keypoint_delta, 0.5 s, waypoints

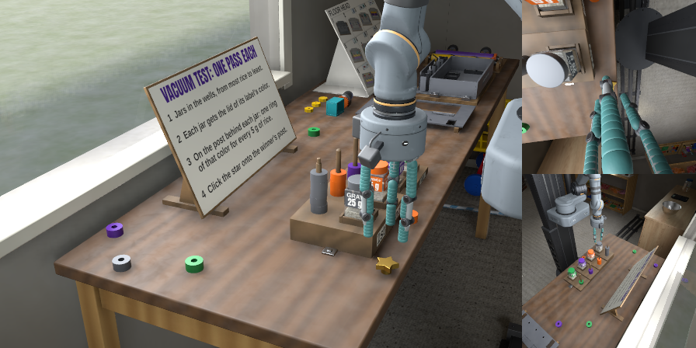R 192 506 882, 0 100 1, 99 0 17, 49. Base. Camera 590, -2 42 91, 100 4 0

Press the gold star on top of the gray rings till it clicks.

R500537494500499500500499500 B500500500
